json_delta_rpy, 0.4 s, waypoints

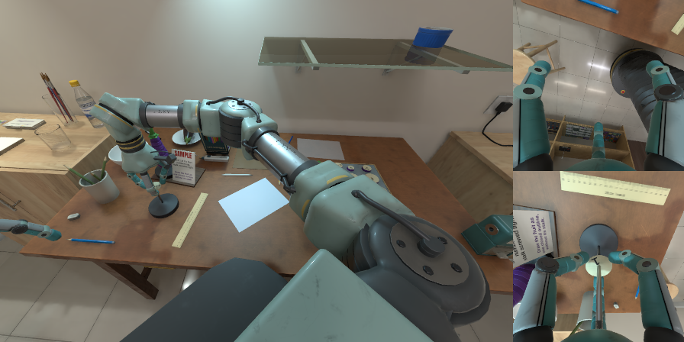R 597 -80 109, 0 0 -100, -23 97 0, 38, tips 0 -24 146, 22 13 146, -27 16 147. L 480 201 210, 0 0 -100, 0 -100 0, 142, tips 0 82 147, 71 -41 147, -71 -41 147. Base. Head -41 43. Camera 89 -53 549, 55 -48 -69, -66 -75 0

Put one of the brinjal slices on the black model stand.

{"right": {"position": {"x": 0.0, "y": -0.5, "z": -1.4}, "rotation": {"roll": 0.1, "pitch": -0.1, "yaw": 0.4}, "grip": 0.33, "thumb": {"thumb_x": 0.0, "thumb_y": -4.0, "thumb_z": 0.0}, "index": {"index_x": 3.5, "index_y": 2.3, "index_z": 0.1}, "middle": {"middle_x": -4.2, "middle_y": 2.5, "middle_z": 0.1}}, "left": {"position": {"x": 0.0, "y": 0.2, "z": 0.0}}, "base": {"forward": 0.1, "left": 0.1, "turn_left": 0.0}, "head": {"pan": 0.3, "tilt": 0.0}}
